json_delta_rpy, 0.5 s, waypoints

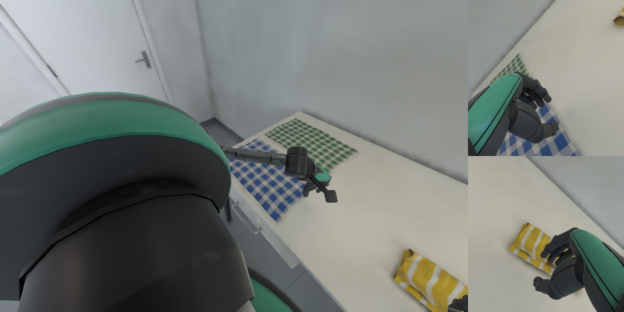R 422 -174 906, 10 0 -99, 99 10 10, 34, tips 15 23 124, 21 71 125, 4 71 125, -13 71 121, -28 73 109. L 443 187 903, 5 -1 -100, -99 15 -5, 34, tips 15 -23 124, 21 -71 126, 4 -71 125, -12 -72 121, -27 -74 109. Base. Head 57 43. Camera 66 71 1386, 36 61 -70, 84 -54 -4

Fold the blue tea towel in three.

{"right": {"position": {"x": 0.2, "y": -1.1, "z": -0.3}, "rotation": {"roll": 0.1, "pitch": 0.0, "yaw": 0.0}, "thumb": {"thumb_x": 0.1, "thumb_y": -0.2, "thumb_z": 0.0}, "index": {"index_x": 0.0, "index_y": 0.1, "index_z": 0.0}, "middle": {"middle_x": 0.0, "middle_y": 0.1, "middle_z": 0.0}, "little": {"little_x": 0.1, "little_y": 0.2, "little_z": 0.0}}, "left": {"position": {"x": 0.2, "y": -1.2, "z": 0.2}, "rotation": {"roll": 0.1, "pitch": 0.0, "yaw": 0.0}, "thumb": {"thumb_x": -0.2, "thumb_y": 0.6, "thumb_z": 0.3}, "index": {"index_x": -0.1, "index_y": 0.6, "index_z": 0.0}, "middle": {"middle_x": 0.0, "middle_y": 0.1, "middle_z": 0.7}, "ring": {"ring_x": 0.0, "ring_y": -0.1, "ring_z": 0.0}, "little": {"little_x": 0.0, "little_y": -0.2, "little_z": 0.0}}, "base": {"forward": -5.3, "left": 43.3, "turn_left": -0.7}}
